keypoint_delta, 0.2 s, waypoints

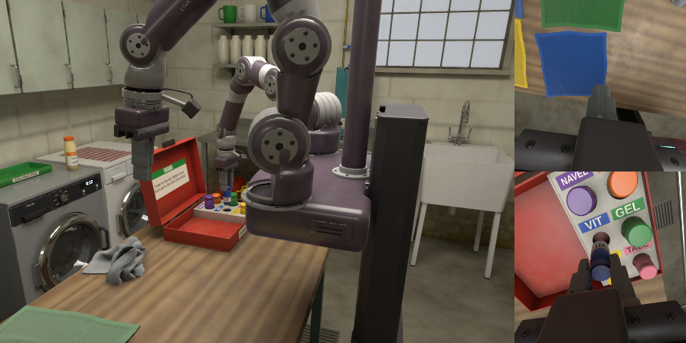R -114 483 1382, -1 100 -1, 50 1 86, 27. L -209 205 657, -10 99 2, 33 1 95, 0. Base. Camera 623, 0 29 96, 100 -1 0

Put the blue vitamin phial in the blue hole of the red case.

R501508505503499507499499499 L499500500502501504499500496 B500500500
